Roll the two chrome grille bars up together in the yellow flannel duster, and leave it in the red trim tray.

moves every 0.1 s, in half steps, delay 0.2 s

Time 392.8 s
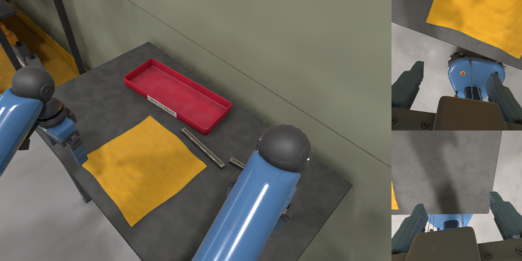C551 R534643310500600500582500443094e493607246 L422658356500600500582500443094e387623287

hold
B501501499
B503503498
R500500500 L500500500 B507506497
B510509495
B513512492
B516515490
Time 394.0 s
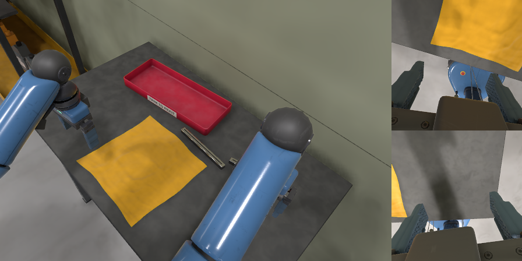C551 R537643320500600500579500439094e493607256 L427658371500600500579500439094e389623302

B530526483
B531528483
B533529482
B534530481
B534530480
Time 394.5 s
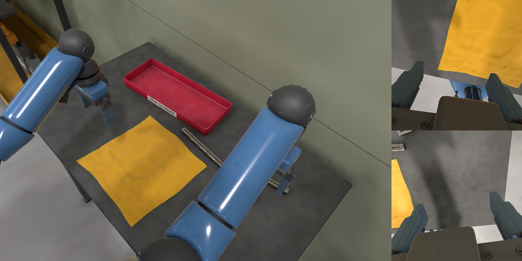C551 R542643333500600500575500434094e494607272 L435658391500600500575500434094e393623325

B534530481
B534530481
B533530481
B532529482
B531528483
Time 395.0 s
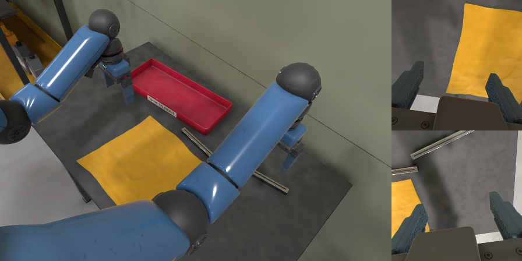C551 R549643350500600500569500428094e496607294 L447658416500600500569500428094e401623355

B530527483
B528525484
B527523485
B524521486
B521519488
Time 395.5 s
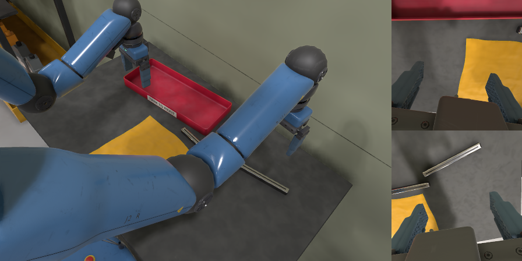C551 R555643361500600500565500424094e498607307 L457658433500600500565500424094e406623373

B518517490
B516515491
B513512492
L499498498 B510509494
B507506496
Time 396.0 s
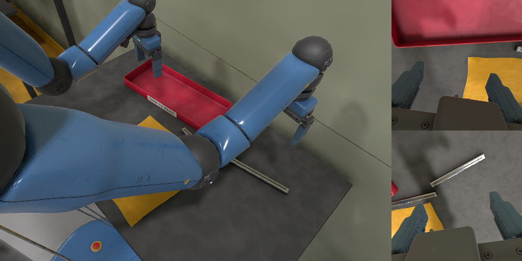C551 R560643369500600500562500421094e501607318 L465658445500600500562500421094e412623388

hold
hold
hold
hold
hold
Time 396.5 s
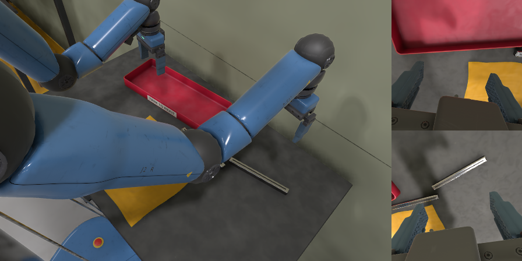C551 R561643370500600500561500421094e502607321 L467658447500600500561500421094e414623392

hold
R501502502500498500460 L501502502500500500460
R500506500502492499460 L505502494503506498460
R498510497502484496460 L511504484505512496460
R496516495502476496500 L519510475505518496500
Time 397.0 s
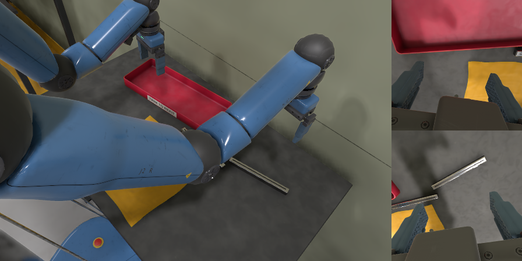C551 R561644370500600500563500423094e502607320 L467659447501600501560500420094e413623391

R496522495500468497500 L524512469502524499500
R498524497499466498469 L527514466500528500472
R497526500499466498500 L529518465500528500500
R497526500499464498500 L530518464498530501500
R496526498500464497500 L530516464498530501500
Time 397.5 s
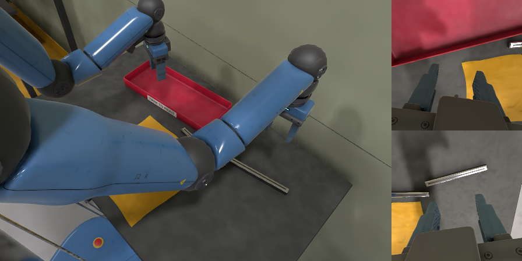C551 R560650369503600501583498444052e499610319 L474662438502600502540501408052e414624387

R496524495500464497500 L529516465498528501500
R495524494499464498500 L528516464498528501500
R496526495499464498500 L530516464498530501500
R498526497500466497500 L530516464500530500500
R498526497500466497500 L529516465500530500500
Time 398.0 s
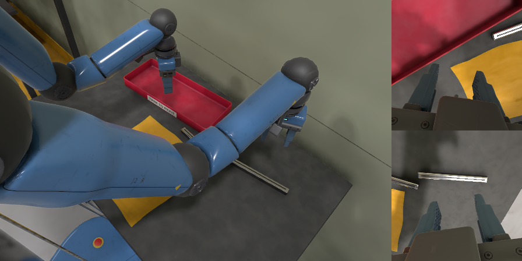C551 R559656368504600501596497473052e497612317 L481667429501600501516501401052e416624385

R496524498500464497500 L529516465498530501500
R496524498500464497500 L530516464498528501500
R496526498500464497500 L530516464500528500500
R496526495499464498500 L530516464500530500500
R496524495499466498500 L529516465500530500500
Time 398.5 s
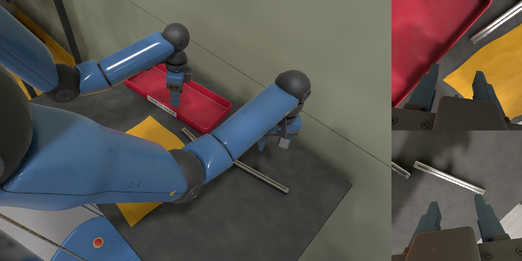C551 R558664368505600503600494507052e495614315 L490671420500600500487500401052e419624383

R498524497500466497500 L529516465500530500500
R496526498500464497500 L529516465500528500500
R495526496502464499500 L530516464499528498500
R495526496502466499500 L530516464499530498500
R498524497500466497500 L528516464500530500500
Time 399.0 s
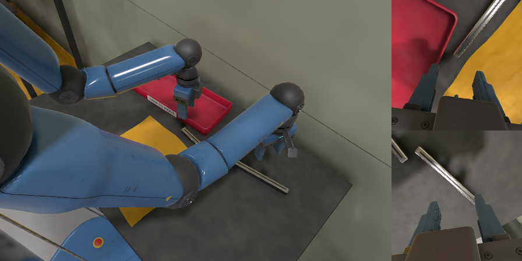C551 R557671367506600505591493540052e493616313 L498676410500600500460500408052e424622381

R499524498500464497500 L529516465500530500500
R498524497500464497500 L529516465500528500500
R495524496500466497500 L529516465500528500500
R496524498500466497500 L527514466499528498500
R496524498500468497500 L522512470499524498500
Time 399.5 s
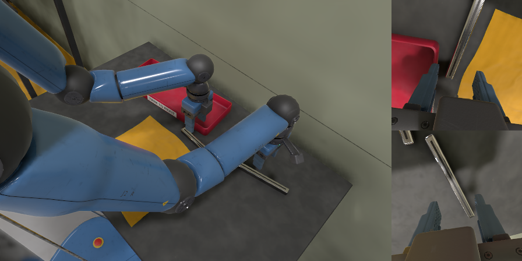C551 R557678366506600507573491568052e491617311 L506681400499600500436500424052e429620378

R498518497500474497500 L520508477500518500500
R498512497500482500500 L513506485500512500500
R500506500500492500500 L505504491
L502500499502502499500
R498498501
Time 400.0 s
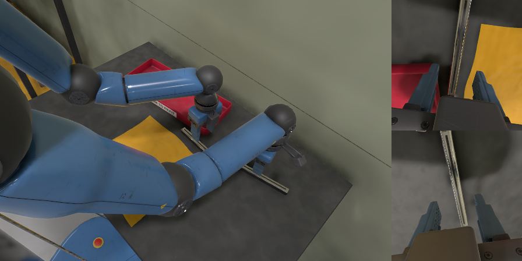C551 R556683365505599509554490584052e491618310 L512684393500600500423500436052e434618377

hold
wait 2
R499498498
hold
hold
L499500498
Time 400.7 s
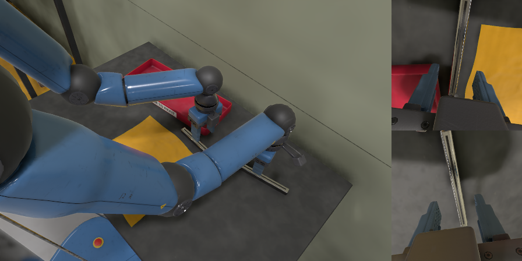C551 R556683366506599509554490583052e491618310 L512684394500600501423500437052e434618376

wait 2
R505516496 L498516501497498500500
R511534494 L495534504497494500500
R512544496500502500500 L495544504500494500500
R510546497 L497546502500494500500
R507546500 L497546500
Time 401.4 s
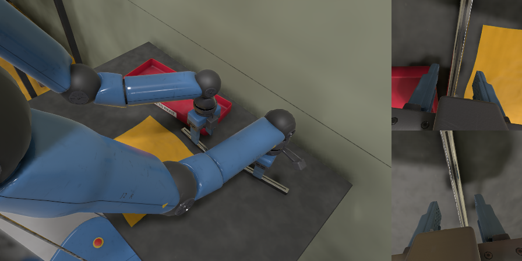C551 R557688365506599509554490583052e492617311 L511689394500600499424500435052e434618377

R506542501 L497542500
R501538502 L499536498
R501530502 L500530500
R501516502 L500516500
hold
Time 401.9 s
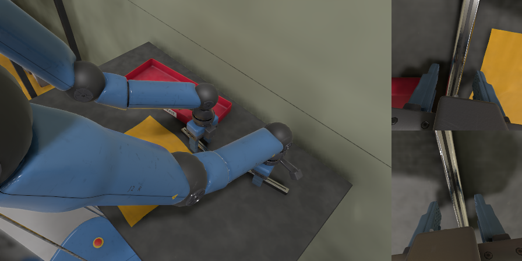C551 R559701365505599509555490583052e497613314 L511701394500600499426499433052e437616378

hold
R497500500500500500460 L499498498500500500460
R497500500500500500460 L500500500500500500460
R500500500500500500460 L500500500500500500460
hold
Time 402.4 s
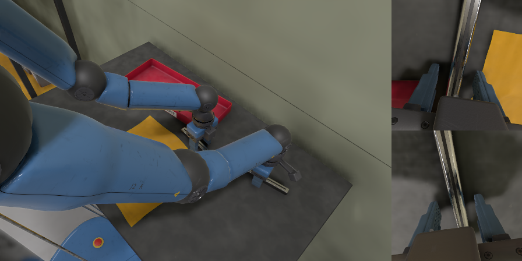C551 R559701365506599509555490583052e497613314 L511702394500600499426500433052e437616378

R500498500500500500461 L500500500500500500460
hold
hold
hold
hold
hold
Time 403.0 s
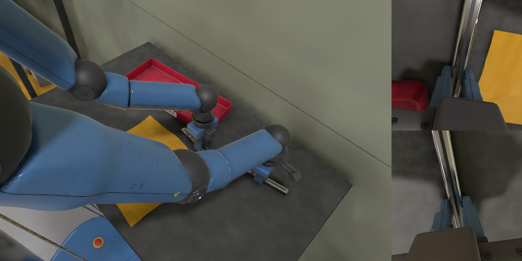C551 R559701365506599509555490583019e497613314 L511702394500600499426500433018e437616378

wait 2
R498478497
R491454492
R472446476498504501500
R448450462497508502500 L499496498
R431466453497510502500 L500474500
R421482447495510504500 L498448501
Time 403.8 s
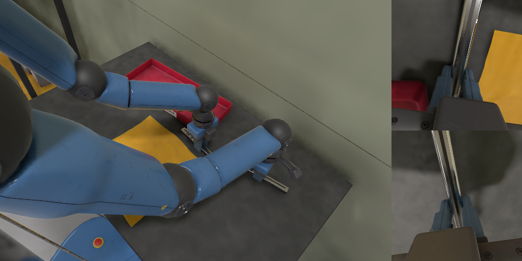C551 R553691360505600508557491581019e487620307 L511702394500600499426500433018e437616378

R419490444495512504500 L492426499
R419492444495512504500 L478418494
R416492444496512505500 L445440487
R417492445496512505500 L413474482498498501500
R421492447495512504500 L399494480
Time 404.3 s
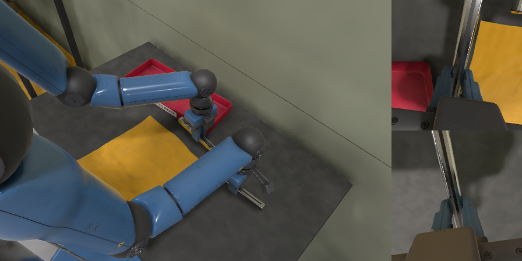C551 R533687347504600504565495576019e471628295 L507685393501600500426500433018e431620376

R427492451495510504500 L399504480
R442494461495508504500 L407520481501498502500
R462496474497506502500 L419534484
R483500488 L443538488
L467534493
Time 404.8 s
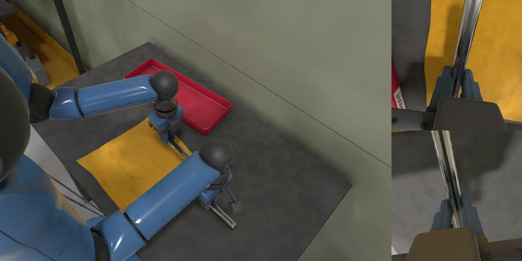C551 R514685334501600500572499569019e455630282 L481687388500600500427500432018e405629371

R500500500 L485520497
hold
hold
hold
hold
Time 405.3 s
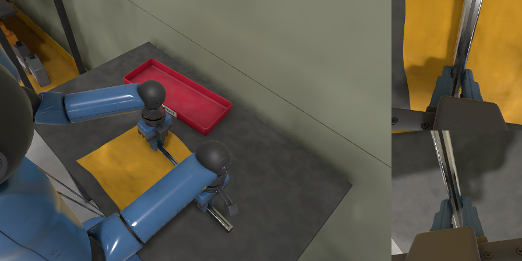C551 R513686333500600500573500569019e453630280 L474693387500600499427499432018e396630369

hold
L500514500502498499500
L500526500
L498530501
L498526501
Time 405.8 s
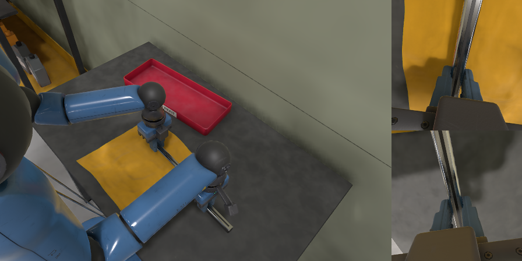C551 R513686333500600500573500569019e453630280 L474695387500600500428500431018e396630369

L500524500
L500522500500500500514
L500512500
hold
hold
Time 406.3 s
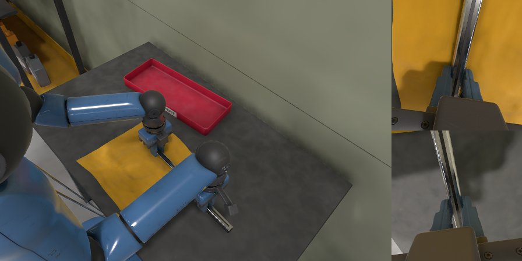C551 R513685333500600500573500569019e453630280 L474702387500600500428500431018e397630369

hold
hold
hold
hold
L500476500
R498500504 L496454505
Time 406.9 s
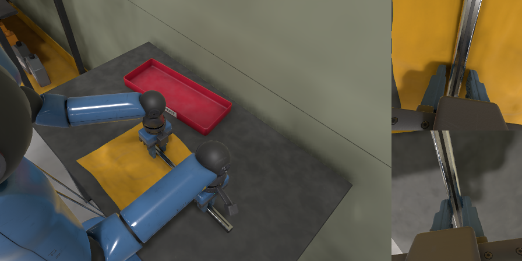C551 R513686333500600500573500569019e453630280 L474702387500600500428500431032e397630369

R483500518 L486446528
R466502534 L472452552
R449504555 L461468573
R437504569501500502500 L455486585500500500500
R431504574 L454494588
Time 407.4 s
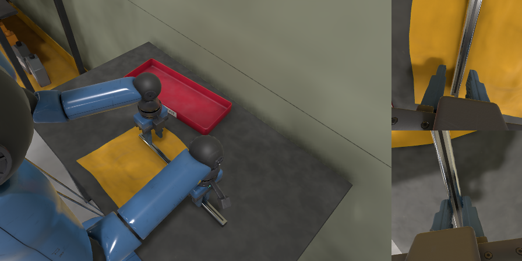C551 R508686339501600500573500569019e454630280 L470690395500600500427500431032e395630369

R431506574 L454494588
R431506574 L454494588
R429504575 L454494588
R430506577 L455494585
R432508575 L458494580
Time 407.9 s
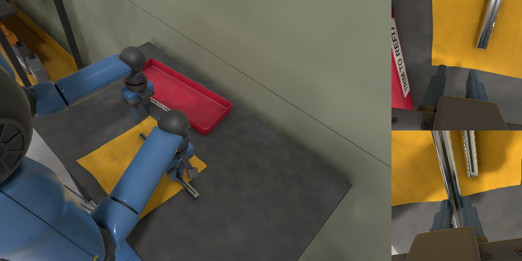C551 R489688359500600500573500569019e457630285 L457688419501600499428500431032e393630370

R434518571 L468496563
R439528565 L479496544
R457534546 L489498521
R475538527
R489538511
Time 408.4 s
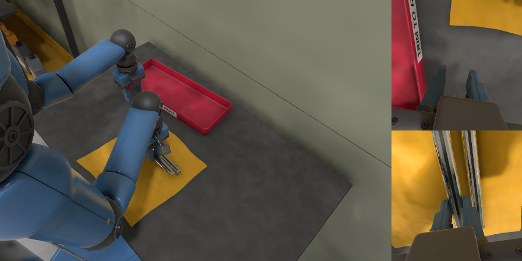C551 R471693378500600500573500569019e458629298 L448687436501600500427500431032e396630375

R497532502501500502510
R500518500500500500505
hold
hold
hold
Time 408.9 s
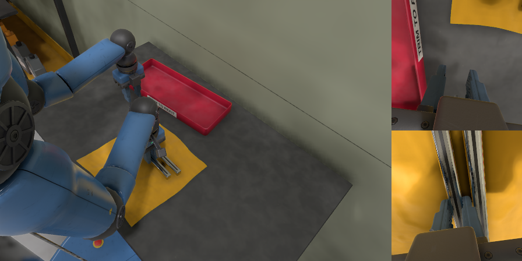C551 R469701380500600500573500569019e458628302 L448687436500600500427500431032e396630375

hold
hold
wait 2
R500474500 L512502493
R508450501500500500508 L527506482
R540452502 L539508472
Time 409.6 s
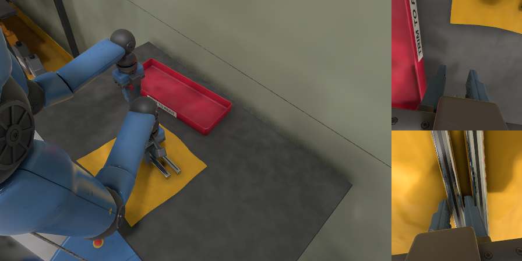C551 R469701380500600500573500569024e458628302 L448687436500600500427500431032e396630375

R575468503 L547510466
R596484504 L555512460
R605496505 L557512459
R602502505 L552510462
R595502505 L546508467
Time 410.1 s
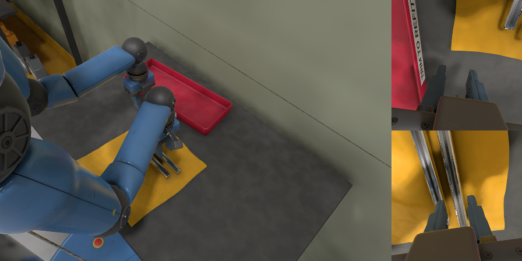C551 R483691381500600500573500569032e462627304 L459689428500600500428500431032e399629376

R576502504 L534508476
R552500503 L522504483
R526500500 L513500490
R507498500
hold
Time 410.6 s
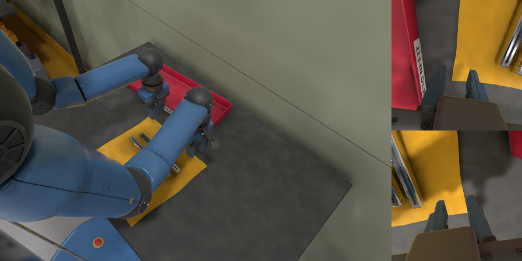C551 R507692382499600500573501569032e471624312 L471692420500600500427500431032e404628377

hold
hold
hold
R499520498 L496520498
R497540500 L495540496
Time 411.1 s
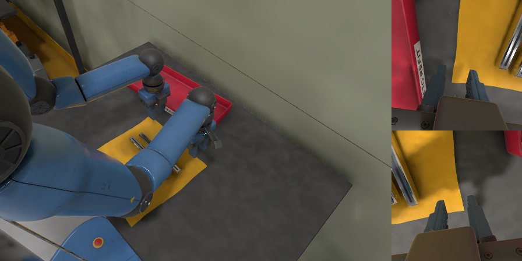C551 R507692382500600500573500569032e471624312 L471692420500600500428500431032e404628377

R497546500 L496546498
R500540500 L500540500
R500532500 L500534500
R500524500 L499526498
R500514500 L499512498
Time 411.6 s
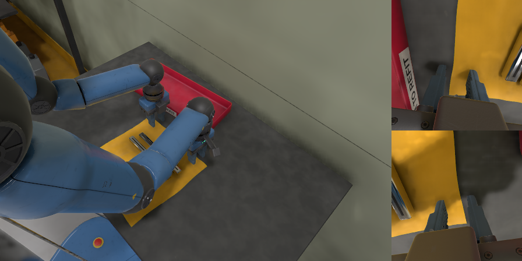C551 R507702382500600500573500569032e471623313 L470702420500600500428500431032e404628377

L499506498
hold
hold
R499506498500500500468 L500506500500500500468
hold
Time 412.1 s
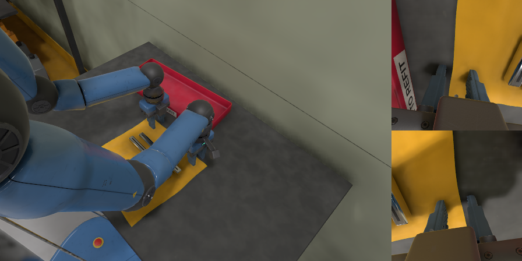C551 R507704382500600500573500569032e472622314 L470704420500600500427500431032e405628377

hold
hold
L500506500
hold
hold
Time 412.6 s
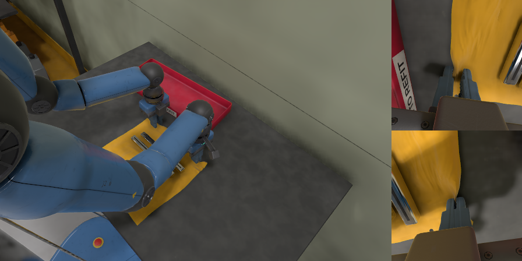C551 R507704382500600500573500569002e472623314 L470704419500600500427500431007e405628377

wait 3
R496486495506500495500 L496488498506500495500
R490466490513500487500 L491468492511500489500
R478448481518500481500 L480450480517500482500
R466440468522500476500 L467442470521500479500
R452448454523500474500 L454450457523500474500
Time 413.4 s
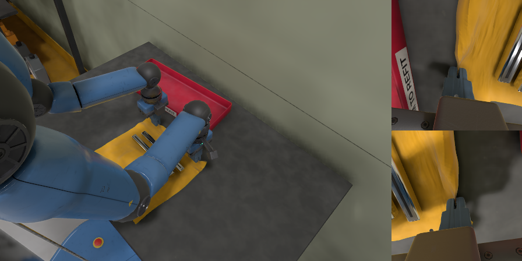C551 R506701381504600505573494568002e468625308 L470701419504600504428506431002e400629374

R444464447523500474500 L448466449525500473500
R443488446522500476500 L444490447523500474500
R444510447521500479500 L447508450520500477500
R454522457519500483500 L457520460518502481500
R467528467515500486500 L467528470515502486500
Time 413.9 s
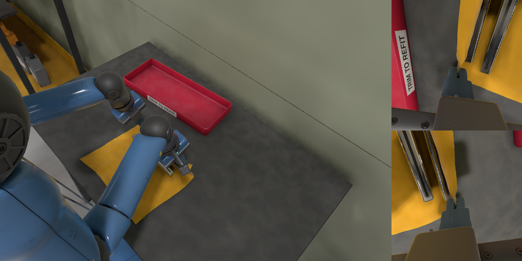C551 R493690369527593525568463564002e454630278 L457690407526593525433537436002e370628358

R479532479510500490500 L476532478510500490500
R485534484507500492512 L483530485507500492512
R491520492 L491518492
L498506497
hold
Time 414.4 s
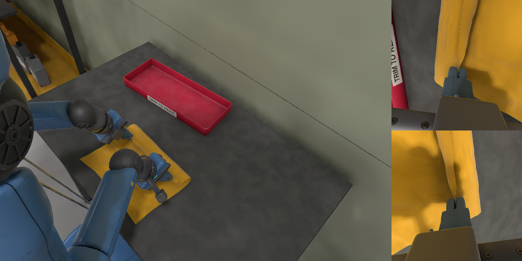C551 R484698360539585536562447558002e453628262 L448698399538585536438553442002e353622356

hold
hold
R500500500
hold
hold
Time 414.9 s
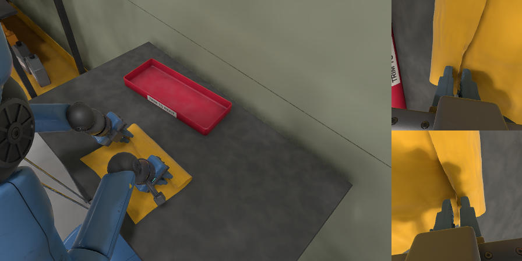C551 R484698360538585536562447558014e453628262 L448698399538585536438553442014e353622356

R491482492498500501500 L491480492498500501500
R481464482495500504518 L480462480495500504518
R467462470490500510500 L466464468490500510500
R458472459485500517500 L457474460485500517500
R452488454480500523500 L452488454480500523500
R449500453477500526500 L449500451477500526500
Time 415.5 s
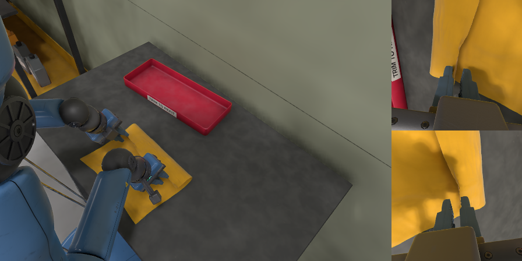C551 R479692355534589532565454561021e453627257 L443692394534589531435546439014e347619357

R449506451476498524500 L449506451476500524500
R449508451476498524500 L449506451476500524500
R451506452477500526500 L448506452478500524500
R454504457480500523500 L453506455480500523500
R463504465483500518500 L463504465483500518500
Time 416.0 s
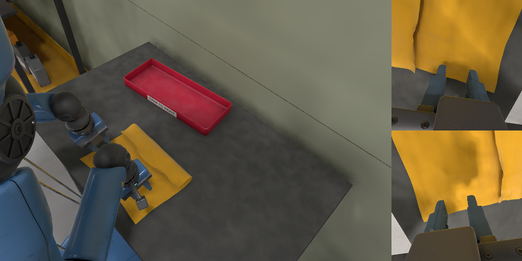C551 R466692343514598514571480568032e454626256 L430692382514598513429520433032e345618357

R474504477487500513500 L476502476487500513500
R489502489 L487502487
R498500497
hold
hold
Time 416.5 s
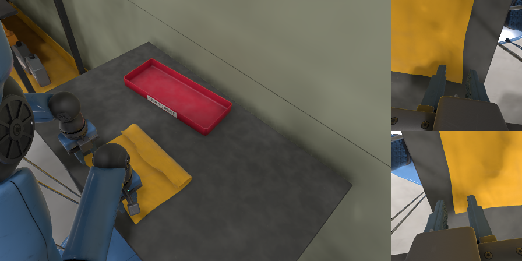C551 R458693335500600500572499569032e454626255 L421692373500600500427500432032e344618358

R500518500500502500500 L498516497
R500536500498502501500 L496536495
R500542500 L496542495498498501500
R500540500 L499540498
R499534498 L500532500500500500500
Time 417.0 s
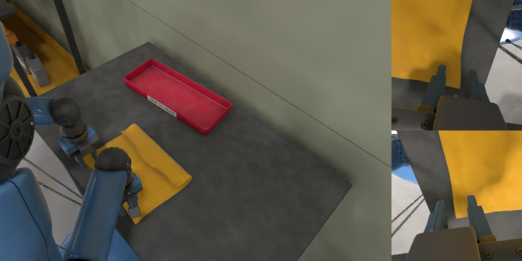C551 R458699335500600500573500568032e454627257 L421699372500600500428500431032e345618359

R499524498 L500524500
R500512500 L499512498
hold
hold
L498504501
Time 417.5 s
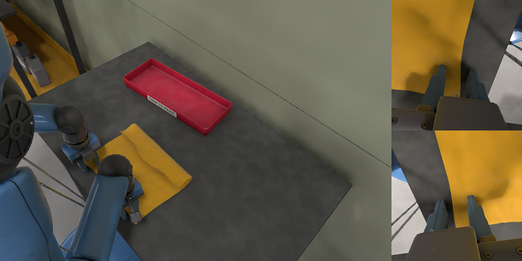C551 R458704335500600500573500568032e454627257 L421704372500600500428500431032e346619359

R499504498498500501468 L498504501498500501468
hold
hold
hold
hold
